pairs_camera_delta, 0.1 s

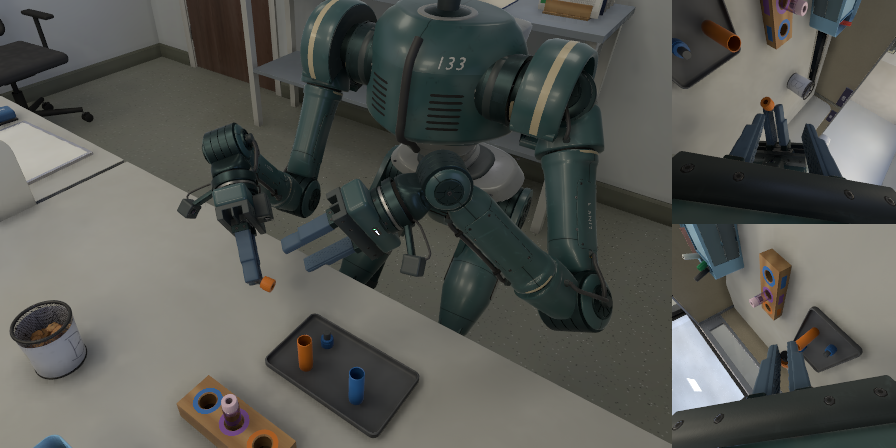R -119 73 727, 24 93 -29, 8 28 96, 10. L -45 39 681, -86 45 26, -48 -48 -73, 47. Base. Camera 1377, 0 -79 -61

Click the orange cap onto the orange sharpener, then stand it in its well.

R: position x=-25 y=-12 z=+4 rotation rx=+3.5 ry=+14.4 rz=-3.2 grip=-10 | L: position x=-8 y=-1 z=+11 rotation rx=+11.0 ry=-6.7 rz=-3.6 grip=+3 | base forward=+0 left=+0 turn_left=+0.0
